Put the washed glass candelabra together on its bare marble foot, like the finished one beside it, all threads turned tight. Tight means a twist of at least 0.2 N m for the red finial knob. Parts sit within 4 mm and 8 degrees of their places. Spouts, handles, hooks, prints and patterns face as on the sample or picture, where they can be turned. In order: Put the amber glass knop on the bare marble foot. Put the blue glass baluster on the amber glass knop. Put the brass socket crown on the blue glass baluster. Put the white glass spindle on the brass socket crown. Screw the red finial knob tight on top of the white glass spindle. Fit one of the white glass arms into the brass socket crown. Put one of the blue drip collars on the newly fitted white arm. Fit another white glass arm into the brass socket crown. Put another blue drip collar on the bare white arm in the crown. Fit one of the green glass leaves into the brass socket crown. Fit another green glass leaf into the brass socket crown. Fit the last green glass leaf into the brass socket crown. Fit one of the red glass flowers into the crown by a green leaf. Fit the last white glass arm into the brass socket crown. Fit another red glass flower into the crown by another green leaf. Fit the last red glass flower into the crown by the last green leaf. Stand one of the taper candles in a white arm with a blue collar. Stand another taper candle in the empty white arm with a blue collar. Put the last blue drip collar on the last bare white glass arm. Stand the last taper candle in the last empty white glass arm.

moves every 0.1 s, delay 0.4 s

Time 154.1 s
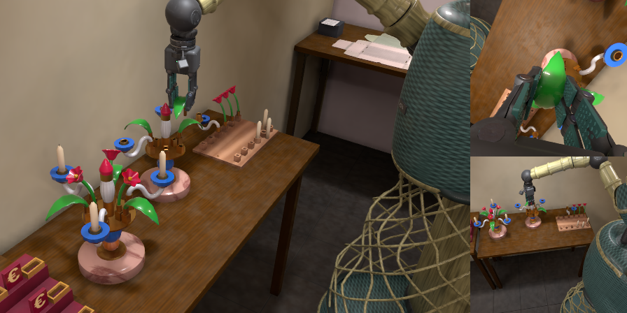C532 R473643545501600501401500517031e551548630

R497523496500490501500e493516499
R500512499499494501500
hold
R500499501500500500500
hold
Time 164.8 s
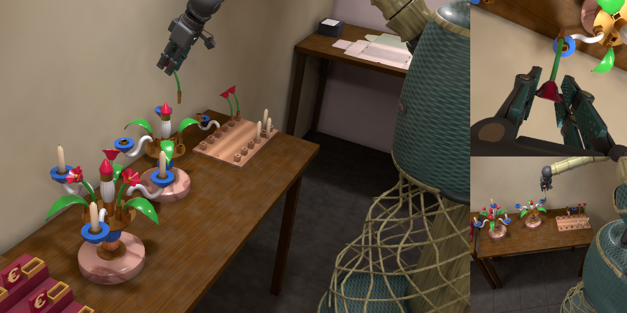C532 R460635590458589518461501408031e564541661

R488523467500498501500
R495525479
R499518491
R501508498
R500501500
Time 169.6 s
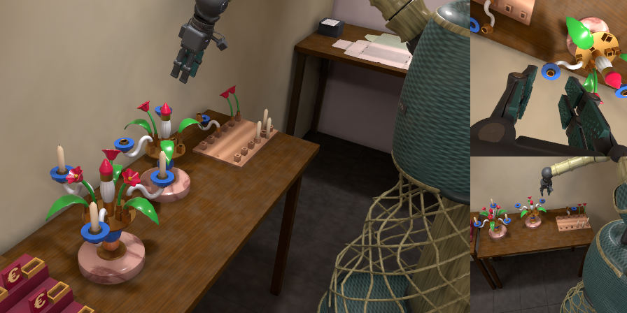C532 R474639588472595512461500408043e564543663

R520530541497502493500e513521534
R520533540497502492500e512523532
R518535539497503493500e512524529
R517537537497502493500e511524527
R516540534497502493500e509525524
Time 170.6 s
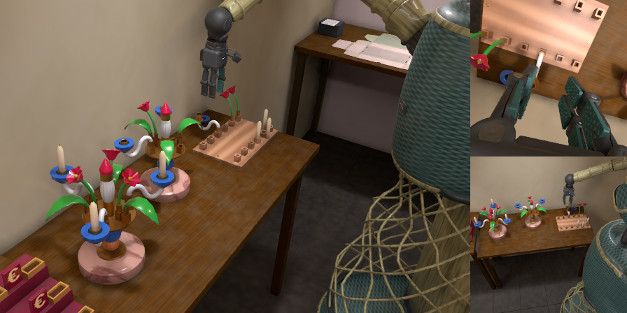C532 R495674634499600501454500411043e578565703

R501499499
hold
hold
hold
R500500499
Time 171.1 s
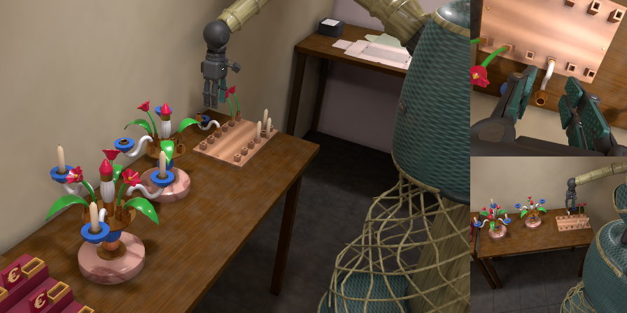C532 R497684638504600498453500412043e578572707

hold
R499500499
hold
R500499499
hold
R501504499500500500482
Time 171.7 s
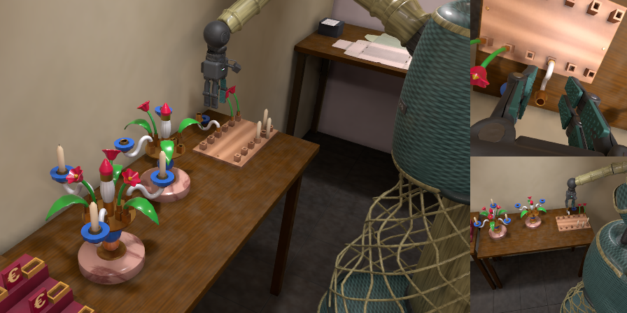C532 R497684638504600498453500412043e578572706

R501512499
R501519499
R501522499500501500500
R502523499e493511498
R501521499501500500500e494510499
R501518499e494509498
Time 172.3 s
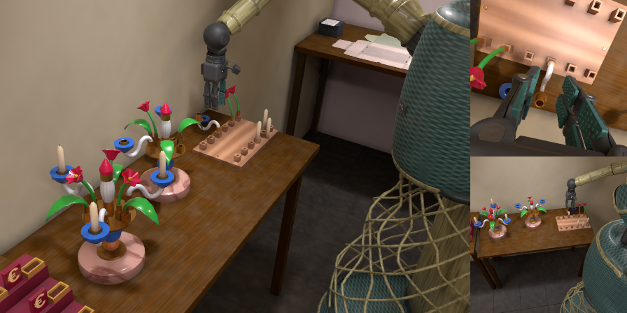C532 R497687638504600498453500412025e577573706

R501517499
R501516500
R500514499
R501511499
hold
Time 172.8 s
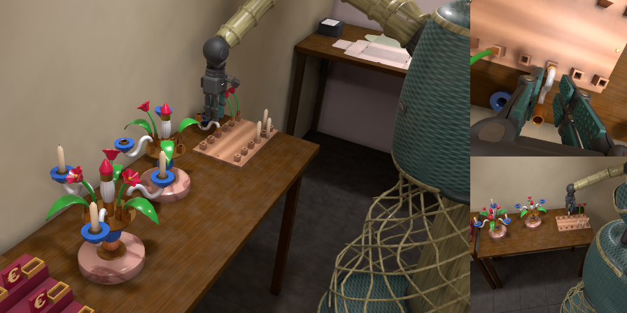C532 R497698638504600499453501412025e573578704

R500500500
hold
hold
R500500499500500500474
hold
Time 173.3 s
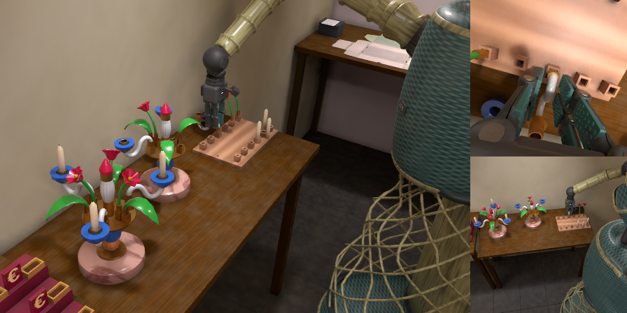C532 R498705638504600499453501412025e571581703

hold
hold
hold
hold
R500494500
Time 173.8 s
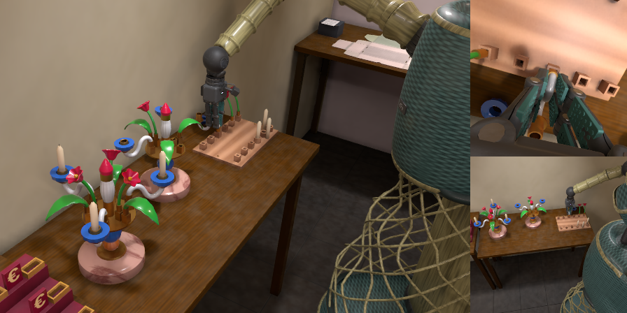C532 R498705638504600499453501412011e571581703

R500484500
R501476500500502500500e508490504
R501474500500505500500e509490505
R499473498500509500500e507489502
R498473495500514500500
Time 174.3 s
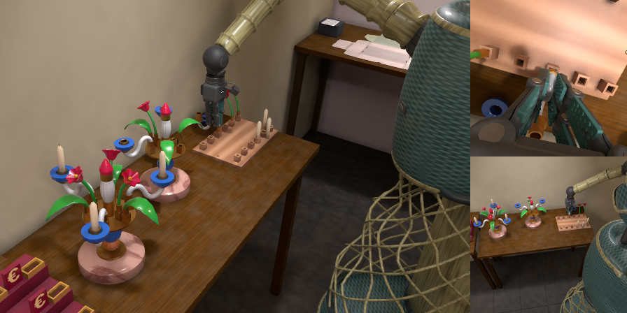C532 R498703638504600499453501412010e571580703

R498475492500517500500
R497474490501518500500
R496475489501519500500
R495476487500519500500e500485492
R495477486500518500500e499488492
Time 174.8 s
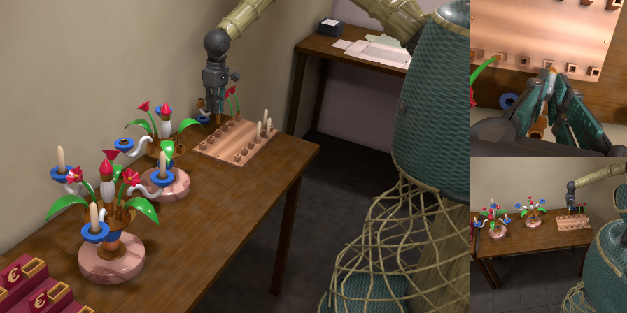C532 R497689637504600498438500421010e575574705

R495477485500519500500
R494478484500519500500
R494479483500518500500
R495480482500518500500
R494480482501518500500e496485486
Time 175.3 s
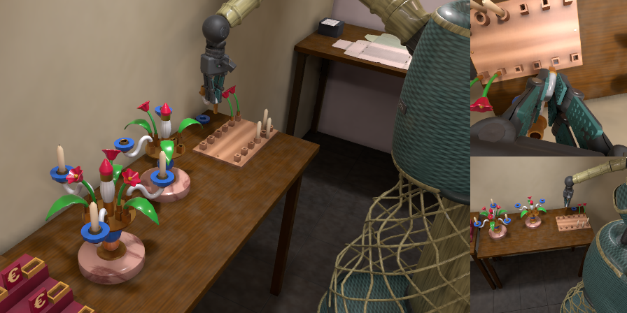C532 R495676630502600497415501448010e576565700

R494480482501518500500
R494481481500518500500
R494481480500519500500
R494482480500519500500
R494483479500519500500e496486481
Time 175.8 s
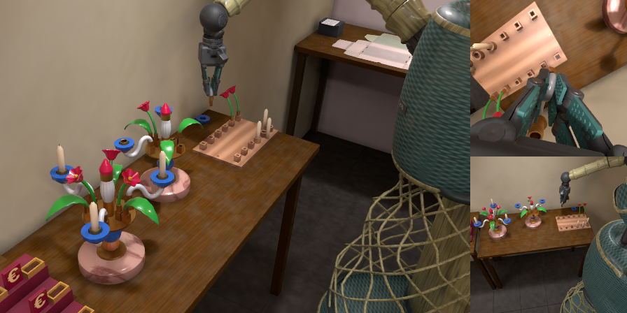C532 R492665621501600497402501481010e574556693

R494484479500518500500e495487481
R494485479501518500500e495486479
R494485478501519500500
R494486477500519500500
R494486476500518500500
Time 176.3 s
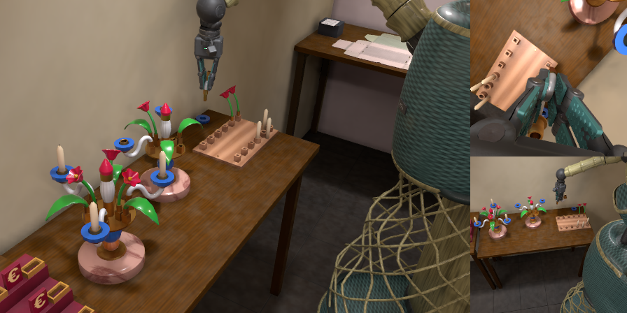C532 R489655609500600497402501518010e572547682

R495488477500518500500
R495489476500518500500e495489476
R494489475500518500500e495490475
R494491475501519500500e495490472
R494493474501519500500
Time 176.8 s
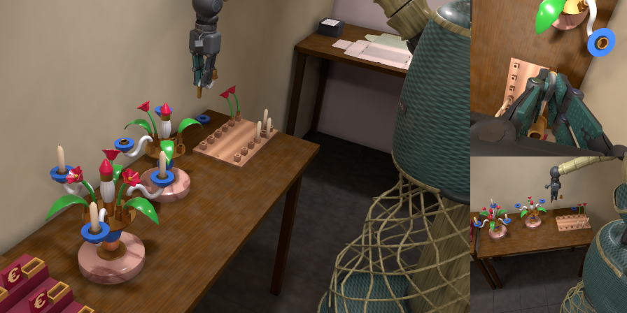C532 R486648597499600498414500551010e570539669

R494495473500518500500
R494496474500518500500
R495499474500519500500
R495501474500519500500
R495503474500518500500e493499472
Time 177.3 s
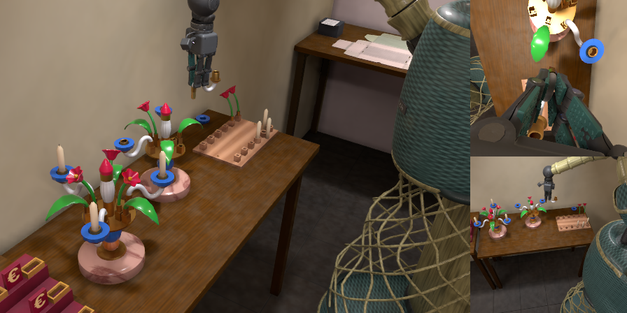C532 R483643583499600499437500578010e567534654

R495505474500518500500e492501472
R495508475500518500500e493501471
R495510476500519500500e493502470
R495513477500519500500e493504471
R496516479500518500500
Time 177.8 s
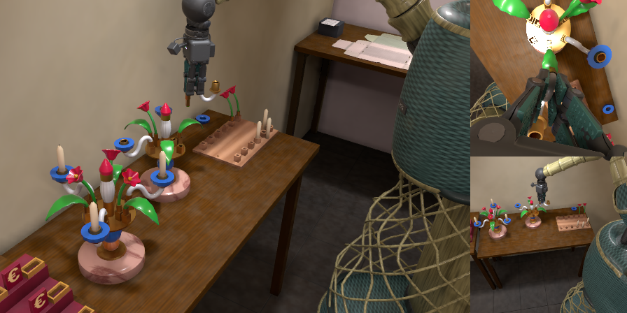C532 R481643569499600500469500595010e565531637

R496518481500518500500
R497520484500519500500
R498522487500519500500
R498521491500516500500
R499517495500512500500
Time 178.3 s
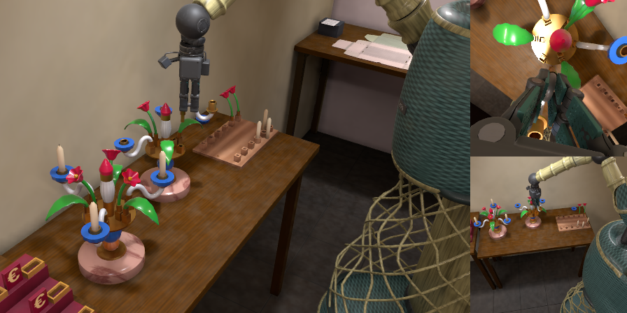C532 R478651556499600501504499600010e561533621

R500511499500508500500
hold
hold
hold
R500500500
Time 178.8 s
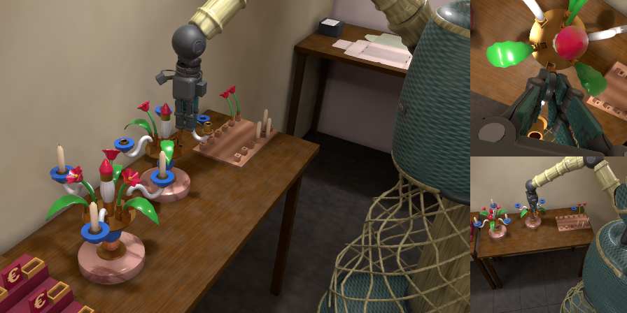C532 R477662551500600501533499594010e559537608

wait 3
R501500501
R501500501500501500500
hold
hold
R500506498e496504501
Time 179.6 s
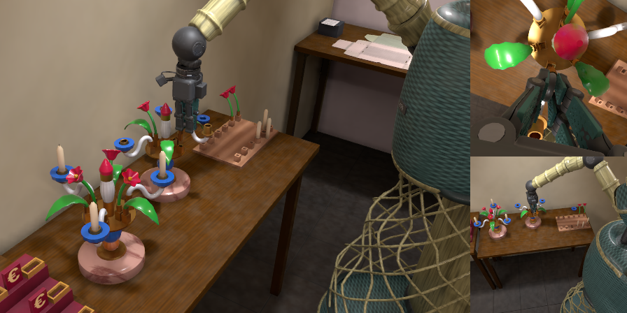C532 R477662551500600501535499594010e558537608

R500511497e494507499
R500512498e496506497
R500510499e497505498
R501509500e497505499
R500510500e496505498
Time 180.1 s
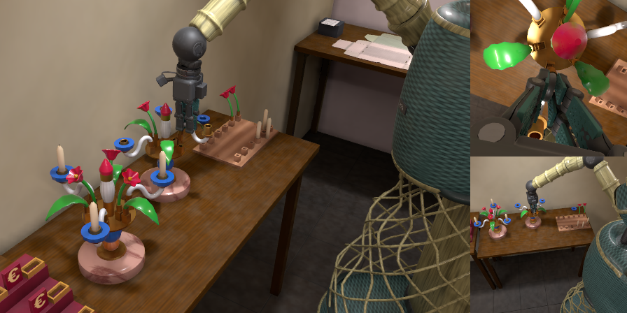C532 R478663551500600501535499593010e558537608

R500511500e496506499
R500510500e497505499
Re498503499
hold
hold
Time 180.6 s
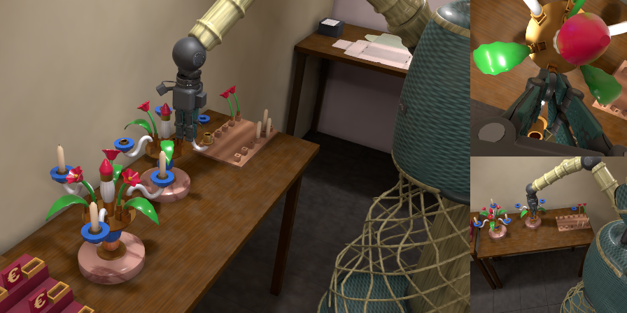C532 R478669551499600501535499593010e556541606

hold
R500501500500500500511
hold
hold
hold
hold
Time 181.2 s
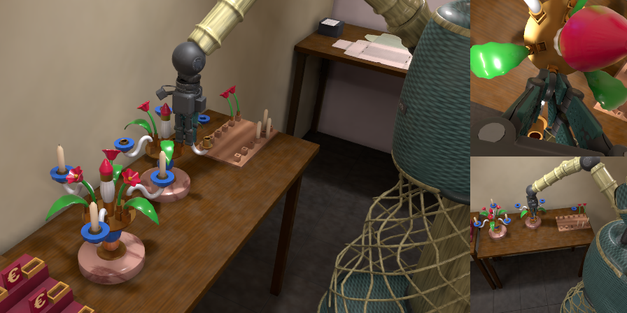C532 R477672551500600501535499593010e555542606

hold
hold
R500488499500500500520
R501477500
R502470502
R503467505e512484510
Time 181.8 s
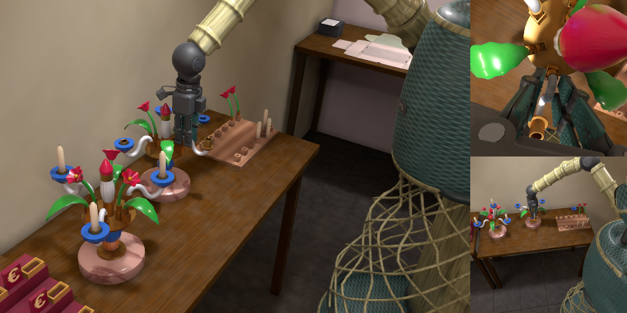C532 R477672551500600501535499593022e555542606

R505466517500501500500e515480519
R510468531e518477527
R513473543500502499500e520477534
R515480548e519481536
R514486551500501499500e519484538
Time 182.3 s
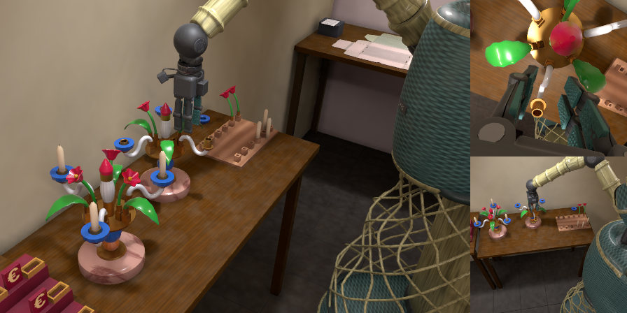C532 R478659552499600501536499593042e559536609

R514491553500502499500e518487538
R515496553e517490536
R515499553500501499500e517493536
R514501553500501499500e516496535
R513503553500502499500e516497534
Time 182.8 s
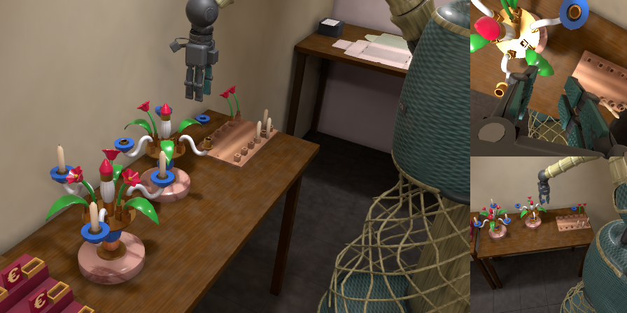C532 R485647578500600500538500592042e569524627

R514506553500502499500e514499533
R514508553501502499500e514501533
R513511552
R513513551500501499500
R514514551500502499500
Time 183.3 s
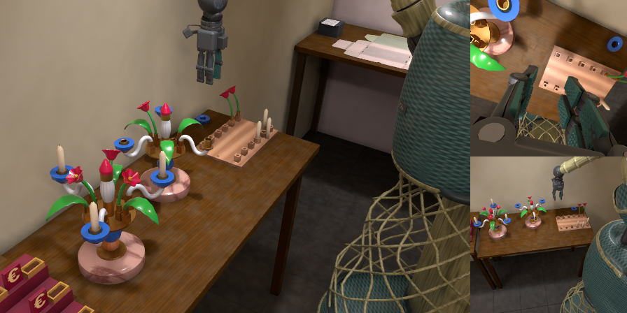C532 R492647607501600499541500591042e578520648

R514516550e512507530
R514519549500502500500e511510531
R514523548e509512529
R514527544500501499500e506513525
R513530538501502499500e502515521
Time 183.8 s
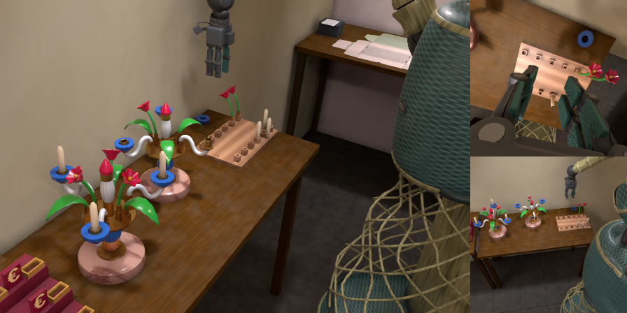C532 R498654636502600499544500590042e585522666

R510530526e497514514
R506525514500501500500e493511506
R502514505e494505501
R501504500e497502499
Re500500499
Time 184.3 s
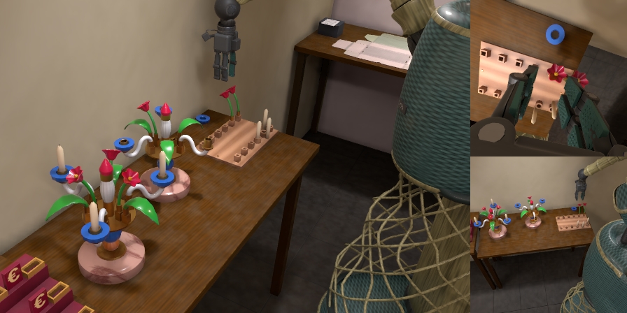C532 R505669661503600498547500588042e589530683

hold
hold
hold
hold
R500499499
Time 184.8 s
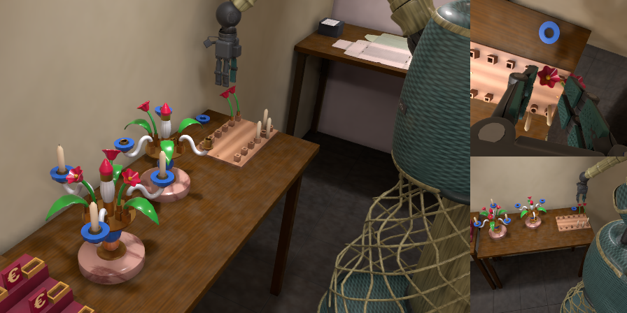C532 R506675663503600498547500588042e587533684

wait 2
R500509499
R501518499499501500500
R501520499
R501518499
R501515499500500500500
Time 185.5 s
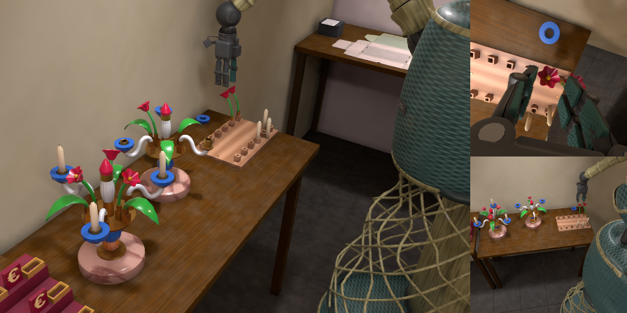C532 R506675663503600498547500588042e587533684

R501515499
R501515499e493509502
R501514499
R501508499
hold
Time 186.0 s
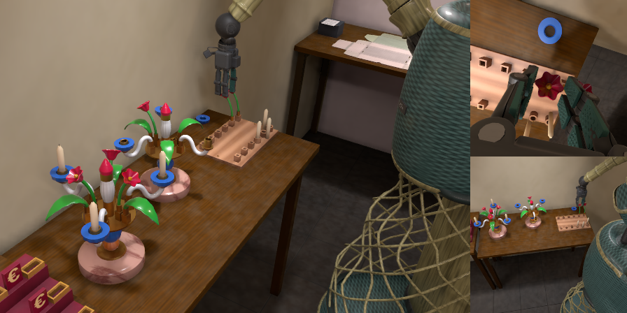C532 R506685663504600497548501588042e582537684

hold
hold
R500500500500500500460
R500500500500500500460
R500499500500500500460
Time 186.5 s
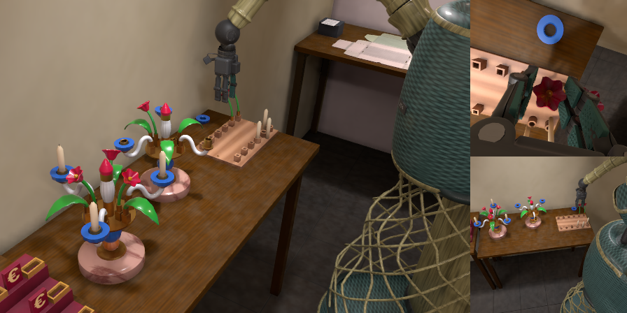C532 R506690662504600497548501588042e579540684

hold
R500498499
R500490499
R500479499
R500471499500503500500
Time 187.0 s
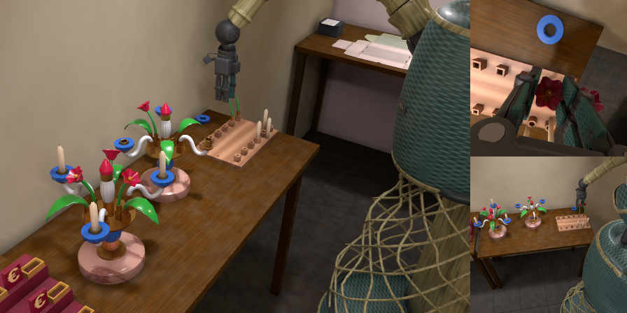C532 R506690662504600497548501588031e579540684

R500467497500507500500e515483497
R497463493500512500500e514479492
R494461488500516500500e512476484
R493461483501517500500e509476478
R491462478501518500500
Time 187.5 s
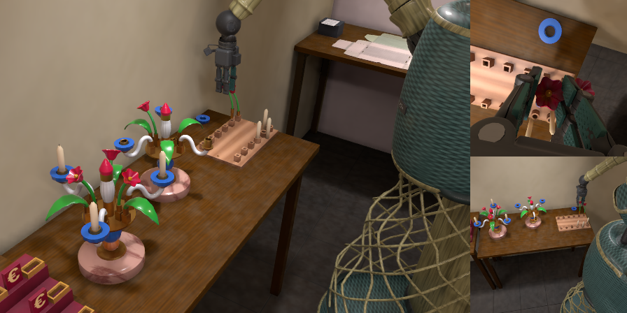C532 R506680662503600497551501586031e583536684

R489464475500518500500
R489466473500518500500
R488468471500518500500
R488470469500518500500e500484468
R488473467501518500500e499486468
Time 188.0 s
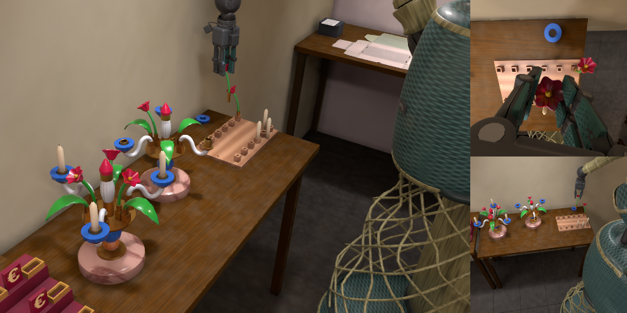C532 R503659653502600497575501566031e589523674

R488474466501518500500e498487465
R487475465500518500500e498488462
R487477464500518500500e498490462
R487479463500518500500
R488482462500518500500
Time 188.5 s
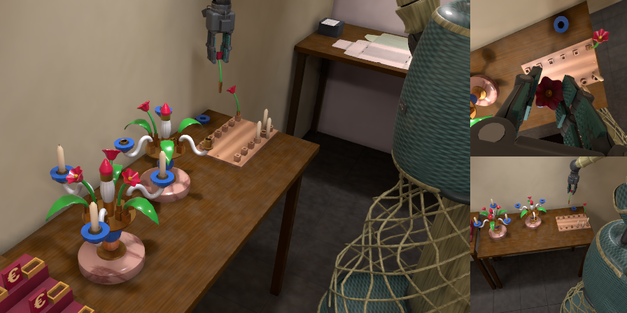C532 R497643637500600498593500537031e591513656

R487484461500518500500
R487486460500518500500
R487490459501518500500e494500460
R487493458501518500500
R486497458500518500500
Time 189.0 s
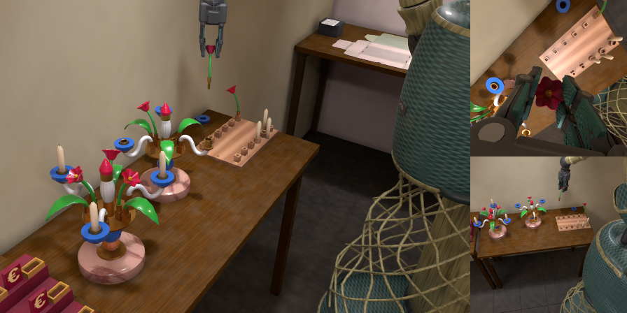C532 R490631616500600498600500502031e590508634

R486500458500518500500
R486505459500518500500
R486509460500518500500e488514464
R486515461500518500500e487517466
R486520464500518500500e486519466
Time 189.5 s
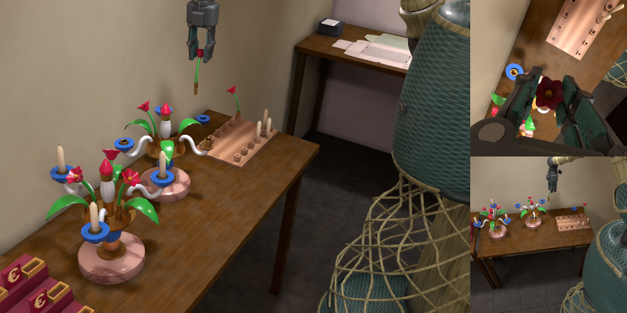C532 R484627593500600500595500467031e587509610

R488527469500518500500e484521471
R490531475500517500500e483520486
R494529485500514501500e485516494
R497523494500510501500e490511494
R500512498500506500500
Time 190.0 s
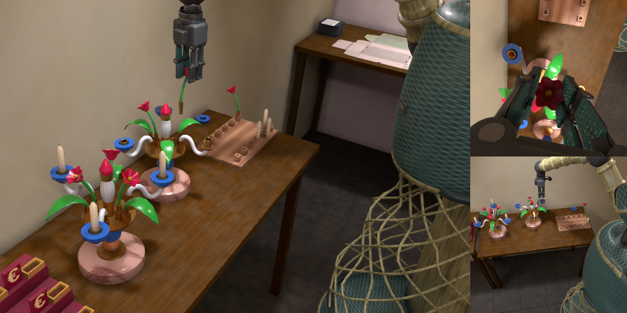C532 R476634572501600501578500437031e581517589

hold
R500499500
hold
hold
R500500500
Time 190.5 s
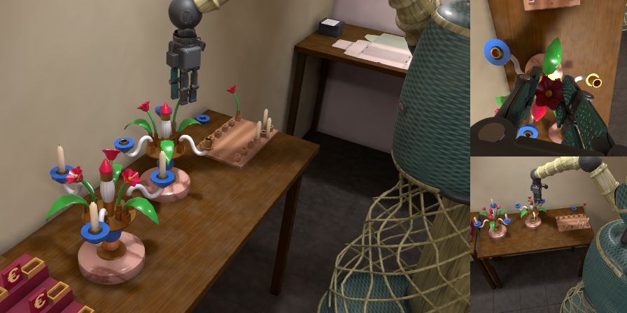C532 R474646566501600501563500423031e574525583

hold
R501500501
hold
hold
hold
R500506500500500501500
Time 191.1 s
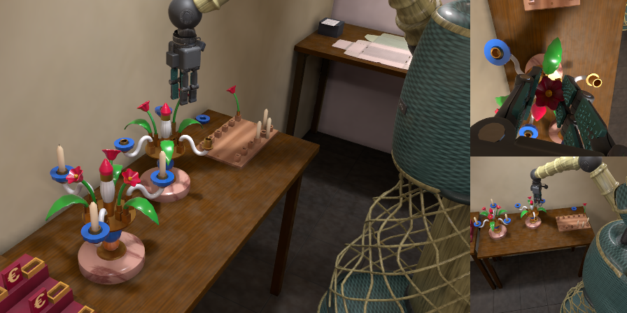C532 R474646566501600501564500423031e574525583

R501511501
R501511501
R500509500
R500510500
R500511500
